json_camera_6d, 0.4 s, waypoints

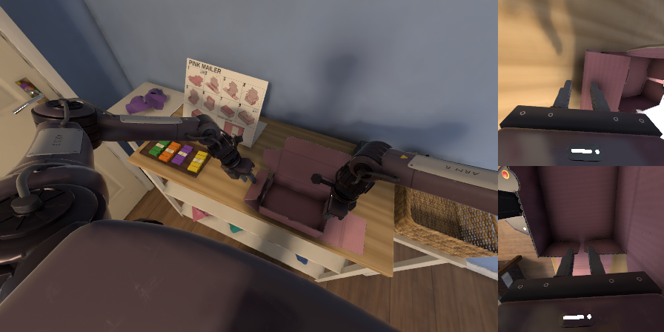R 273 159 650, -3 60 80, 41 -72 56, 25. L 1 53 736, 44 55 71, 82 7 -56, 33. Base. Camera 701, 0 -57 -82
{"right": {"position": [0.273, 0.159, 0.650], "rotation": [-0.912, -0.340, 0.229, 0.409, -0.721, 0.560], "gripper": 0.025}, "left": {"position": [0.001, 0.053, 0.736], "rotation": [0.365, -0.830, 0.423, 0.822, 0.074, -0.565], "gripper": 0.033}, "base": [0.000, 0.000, 0.000]}

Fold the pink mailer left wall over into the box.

{"right": {"position": [0.274, 0.168, 0.662], "rotation": [-0.911, -0.342, 0.229, 0.411, -0.717, 0.563], "gripper": 0.028}, "left": {"position": [0.032, 0.057, 0.714], "rotation": [0.262, -0.907, 0.329, 0.761, -0.016, -0.648], "gripper": 0.056}, "base": [0.000, 0.000, 0.000]}
